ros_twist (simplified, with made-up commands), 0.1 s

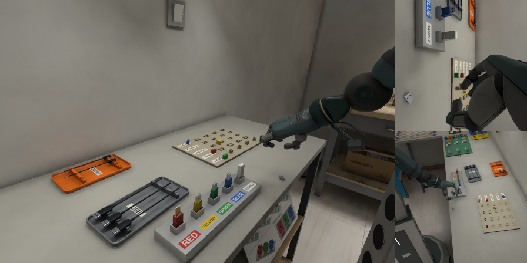R -112 -405 90, -56 -17 -81, 29 -96 0, 12, tips 17 28 107, 17 67 108, 6 43 74. Base. Camera 485 -398 328, -87 -36 -35, -40 92 5

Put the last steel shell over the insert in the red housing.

twist: {linear: {x: -0.007, y: 0.002, z: 0.000}, angular: {x: 0.00, y: 0.00, z: 0.00}}
gripper: {position: 0.012}
thumb: {thumb_x: 0.000, thumb_y: 0.000, thumb_z: 0.000}
index: {index_x: 0.000, index_y: 0.000, index_z: 0.000}
middle: {middle_x: 0.000, middle_y: 0.000, middle_z: 0.000}
cmd_vel: {linear: {x: 0.177, y: -0.003}, angular: {z: -0.45}}
